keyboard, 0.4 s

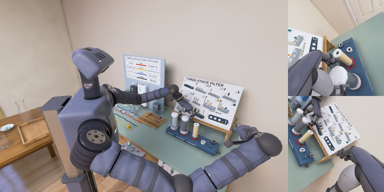R 425 481 516, 25 91 34, 12 -38 92, 96, tips 15 -12 123, 21 106 124, 4 106 125, -13 107 122, -28 104 102. L 277 571 865, -1 100 0, -88 -1 47, 46, tips 16 -15 125, 24 -76 125, 7 -76 125, -10 -40 59, -21 -40 54. Base. Camera 742, -1 41 91, 100 3 0

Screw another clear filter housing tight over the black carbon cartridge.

L> f1 e42 x14 thumb -2 10 2 index 1 -5 0 middle 0 -5 1 ring -1 -2 -2 little -1 -2 -2
